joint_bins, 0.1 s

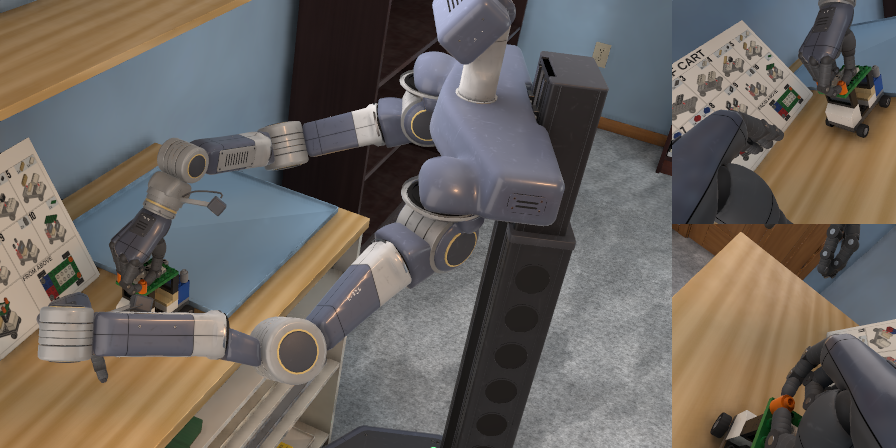R joints 2 68 -63 65 62 -64 -7, 557 124 120, 2 3 -100, 48 88 4, 4, tips 18 33 106, 18 59 108, 6 45 63, -10 43 56, -22 42 51. L joints 42 73 -38 33 90 -101 -67, 583 337 170, -11 -34 -94, -50 83 -24, 96, tips 15 12 123, 21 -106 124, 4 -106 125, -13 -107 122, -28 -104 102. Torso joints 489. Base. Camera 258 1388 1098, -1 -85 -53, -99 -5 11

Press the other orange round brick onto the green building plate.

128 128 128 128 128 128 128 0 128 128 128 128 128 128 128 128 128 128 128 128 128 128 128 128 128 128 128 128 128 128 255 128 128 128 128 128 128 128 128 128 128 128 128 128 128 128 128 128 128 128
